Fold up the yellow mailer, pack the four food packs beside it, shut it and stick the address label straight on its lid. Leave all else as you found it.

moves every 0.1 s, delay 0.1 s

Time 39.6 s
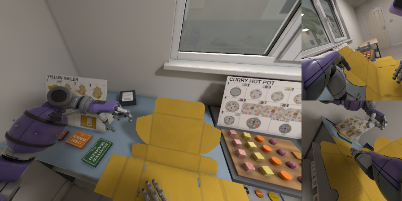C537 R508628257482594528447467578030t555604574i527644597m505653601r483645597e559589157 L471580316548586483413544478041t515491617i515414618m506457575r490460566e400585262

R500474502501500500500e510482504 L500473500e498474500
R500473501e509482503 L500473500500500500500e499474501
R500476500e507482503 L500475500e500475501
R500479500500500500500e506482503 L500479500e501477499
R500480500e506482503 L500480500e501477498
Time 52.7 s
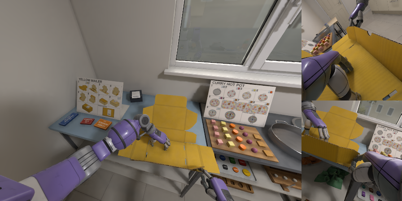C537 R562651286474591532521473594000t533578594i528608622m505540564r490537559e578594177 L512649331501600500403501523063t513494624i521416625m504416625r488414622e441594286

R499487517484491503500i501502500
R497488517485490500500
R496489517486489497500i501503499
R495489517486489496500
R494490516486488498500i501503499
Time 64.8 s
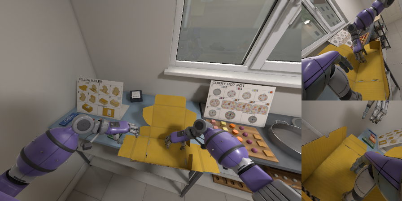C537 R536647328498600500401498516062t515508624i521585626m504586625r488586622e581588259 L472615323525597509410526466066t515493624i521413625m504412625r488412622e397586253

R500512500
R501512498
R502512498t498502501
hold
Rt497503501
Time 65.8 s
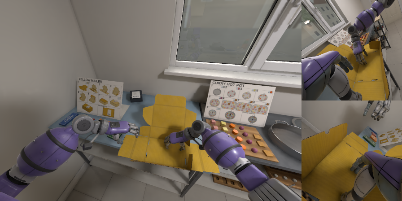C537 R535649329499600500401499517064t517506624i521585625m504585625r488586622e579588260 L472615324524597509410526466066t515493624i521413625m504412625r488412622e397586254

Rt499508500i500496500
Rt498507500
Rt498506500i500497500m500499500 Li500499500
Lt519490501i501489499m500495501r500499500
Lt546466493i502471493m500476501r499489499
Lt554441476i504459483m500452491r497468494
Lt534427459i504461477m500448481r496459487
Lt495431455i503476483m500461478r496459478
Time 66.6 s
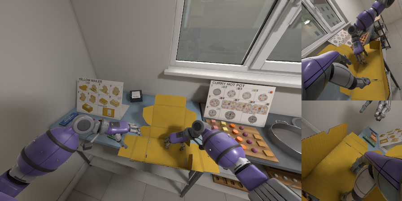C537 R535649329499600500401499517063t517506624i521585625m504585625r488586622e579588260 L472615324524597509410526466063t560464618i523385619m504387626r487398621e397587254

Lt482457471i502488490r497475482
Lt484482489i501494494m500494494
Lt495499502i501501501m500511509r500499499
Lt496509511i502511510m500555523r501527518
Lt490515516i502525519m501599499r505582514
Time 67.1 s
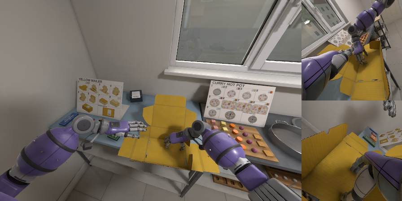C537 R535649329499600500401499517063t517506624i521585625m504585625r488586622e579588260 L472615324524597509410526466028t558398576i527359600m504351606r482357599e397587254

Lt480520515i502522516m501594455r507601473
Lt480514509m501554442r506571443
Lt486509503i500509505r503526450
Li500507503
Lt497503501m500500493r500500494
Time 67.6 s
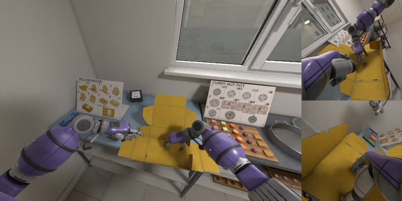C537 R535649329499600500401499517063t517506624i521585625m504585625r488586622e579588260 L472615324524597509410526466000t535419594i529385619m505460571r490463567e397587254

Ri500498500 L499503505500499502500t500502501r500499495
Rt498505500 L490511520502496507500t500502500
Rt498504500i500499500m500500501 L481520535504494511500r500499498
Rt498503500 L477525542502494512500
L477526542499494511500
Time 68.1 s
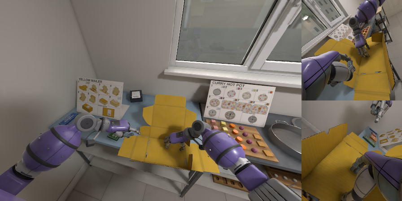C537 R535649329499600500401499516063t517506624i521585625m504585625r488586622e579588260 L467620331515598513409519462000t533422594i529390621m506460564r490463559e398586257

L477528543497493509500
Rm500501500 L479530542497493507500
L485533542499493507500
L496535537501495506500
Rt498502500i500499500 L515536524502498505500
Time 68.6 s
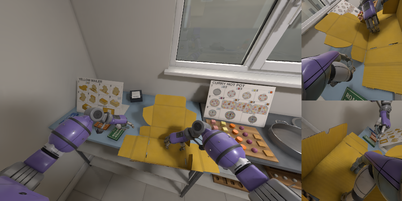C537 R535649329499600500401499517064t517506624i521585625m504585625r488586622e579588260 L455635354498599510413503451000t533422594i529390621m506460564r490462559e407588271

L530534510503501504500
Ri499500500 L535525498503503502500
Rt498503501 L532515491503503500500
L521510489504503495500
L513508488504503490500i503497499
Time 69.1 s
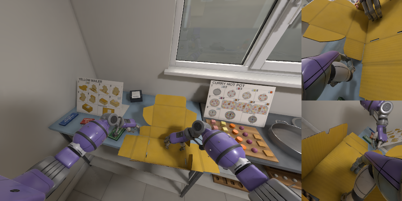C537 R535649329499600500401499517064t517506624i521585625m504584625r488586622e579588260 L466650359493599514413501451000t533422594i525394623m506460564r490462559e419593276

L507507488504503488500i506496498
Ri501503500 L504505490502503488500i508495498
L502503492494504490500i508494498
L501499496486505493500i506492497
L500498498483505495500i505492497
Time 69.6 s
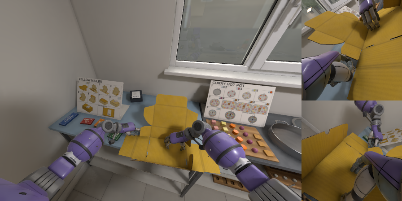C537 R535649329499600500401499517065t517504624i521583625m504585625r488586622e579588260 L469652354514598516413520454000t533422594i528394623m506460564r490462559e418596270

L499497499482504495500i503493497
Rt498506500 L498497499482504495500
Ri500501500 L498497499482504495500i501497498
L499498499482504495500i500499499
L499498498484505495500i499500500
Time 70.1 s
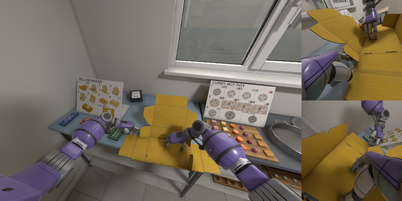C537 R535649329499600500401499517065t517504624i521584625m504585625r488586622e579588260 L468650351524596483411514456000t533422594i532385619m506460564r490462559e423591282

Rt498505501 L501496497492509495500i498501500
L503495496500513495500
L505496496506514495500i499502501
L505496496509513495500i499501500
Rt498506500 L507497496513511496500i500501501
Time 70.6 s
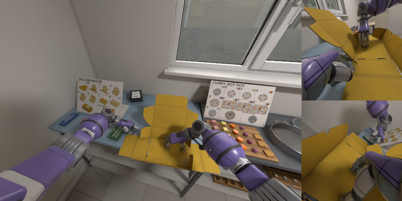C537 R535649329499600500401499517065t517504624i521583625m504585625r488586622e579588260 L469648349528591468406519471000t533422594i529387619m506460564r490462559e431585292

Rt498508500i500500501m500499500 L508498496515508497500i500502501
L509497495517506497500
L510497495517505496500i501503501
Rt498507500 L516499493514504494500
Rt498506501 L523500492511503495500
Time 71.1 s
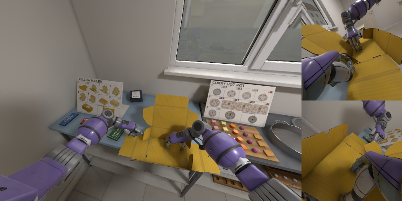C537 R535649329499600500401499517064t517505624i521584625m504585625r488586622e579588260 L474646347530595491405530492000t533422594i528390621m506460564r490462559e425591284

Ri500501500m500501501 L529500493509501500500
Rt498505501 L531500497510499504500
Rt498506500 L530504501513496501500
Rt498509500i500499500m500499500 L527510506513495497500i500498500
Rt498511500 L521514512506498497500
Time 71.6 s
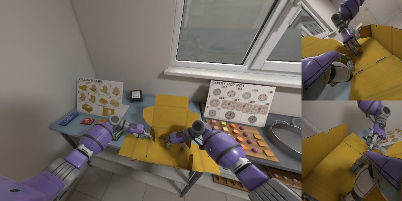C537 R535649329499600500401499517065t517504624i521583625m504585625r488586622e579588260 L488646345531594512405531499000t533422594i529392622m506460564r490462559e427597275

Rt498510500 L516513514499500499500i500497499
Rt498509500 L503502503500500500500
L489492491502499500500
Rt498508500i500499500 L478488489496501503500
Rt498507500i500501500 L475490494488504504500
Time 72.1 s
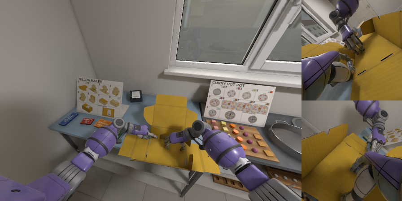C537 R535649329499600500401499516065t518505624i521584625m504585625r488586622e579588260 L493649347533593517406534499000t533422594i529389621m506460564r490462559e429599273

Rt498506500m500500501 L473496500487505499500
L471501503488503495500i500501500
L471502507490501499500
Rt498505500 L475501510492500504500
Rm500501500 L486500507
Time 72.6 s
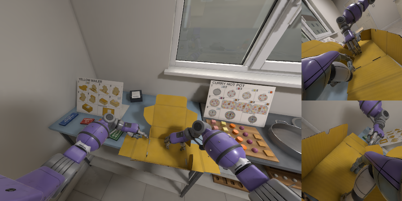C537 R535649329499600501401499517065t517504624i521583625m504585625r488586622e579588260 L478646345534594498406534497000t533422594i529390621m506460564r490462559e425593280

Rt498505501
L500501501
hold
L500501500500499500500
Rt498506500 L497498486502495497500
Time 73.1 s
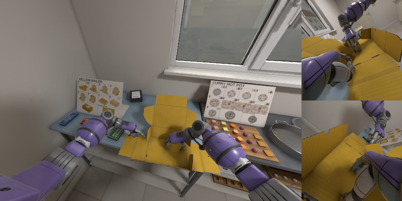C537 R535649329499600500401499517065t517504624i521583625m504585625r488586622e579588260 L474646347531595494405531496000t533422594i529390621m506460564r490462559e425591282

Rt498507500m500500501 L493493466506491493500
L490490451507488490500
L490489446505487488500e466509423
Rt498506500 L491491445503487488500
L492493446502487488500
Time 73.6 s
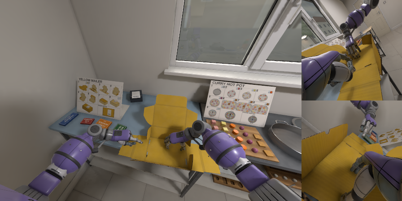C537 R535649329499600501401499517065t517504624i521584625m504585625r488586622e579588260 L471642328543590509412544484000t533422594i529390621m506460564r490462559e411598254

Rt498505500 L492498446502486488500
L493503448502485489500
L495511455502483491500
L497518469502482495500
L499524482501482499500
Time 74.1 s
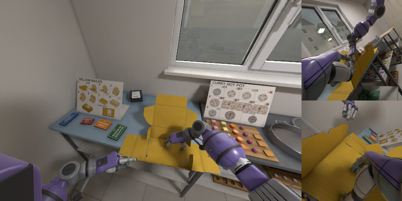C537 R535649329499600501401499517065t517504624i521583625m504585625r488586622e579588260 L468640303554580524427559466000t533422594i529390621m506460564r490462559e412597214

L500529492499482501500
L500529501498482503500e525504484
L501528506497483504500e516503492
L500520512499488502500e506504504
L499509520502496499500e500507515
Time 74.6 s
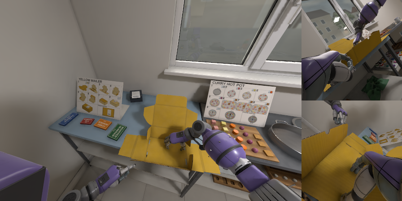C537 R535649329499600501401499517065t517504624i521584625m504585625r488586622e579588260 L466655298541581542444559442000t533422594i529390621m506460564r490462559e427598201

L498498526500503501500
L500490529495508505500
L504485529492511507500i499500500
L509485529491513508500i499500500
L512486525490514508500
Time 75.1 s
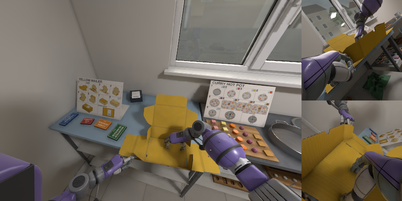C537 R535649330499600501401499517065t517504624i521583625m504585625r488586622e579588260 L467654311539585535437553443000t533422594i530391621m506460564r490462559e414599216

L512488519488512509500i499499500
L513489514487510508500
L514491512486510507500
L516493511484510505500i500497499
L517495509484509504500
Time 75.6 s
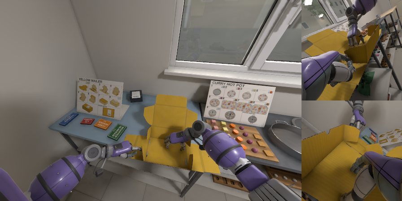C537 R535649330499600501401498517065t517504624i521584625m504585625r488586622e579588260 L473648319531595508418530451000t533422594i528392622m506460564r490462559e403594244

L519495506485510504500i501496499
L520496503485511505500
L521497497485508506500
L522499492484505507500i501498499
L521502487484505508500i501498499
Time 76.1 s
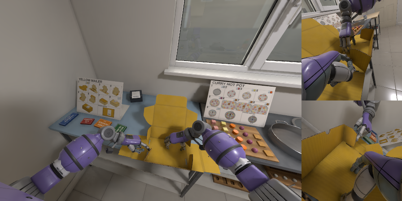C537 R535649329499600501401499517065t517504624i521583625m504585625r488586622e579588260 L483646319520595476409509460000t533422594i528389621m506460564r490462559e410594263

L517504485485506507500
L509502492492503504500
L500499503501499500500i501500500
L490498511509497496500i501501500
L484498516514497493500
